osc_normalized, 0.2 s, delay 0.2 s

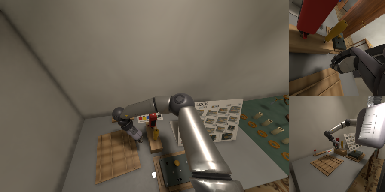R 381 -19 944, 1 0 -100, -72 -70 -1, 2, tips 12 33 104, 19 47 105, 5 48 105, -8 35 51. Base. Camera 133 -15 1513, 72 -13 -68, -17 -98 0

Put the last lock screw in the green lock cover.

[-0.104, -0.094, 0.070, 0.009, -0.013, -0.389, 0.99, 0.000, 0.000, 0.000, 0.000, 0.000, 0.000, 0.000, 0.000, 0.000, 0.000, 0.000, 0.000, 0.000, 0.000, 0.000]
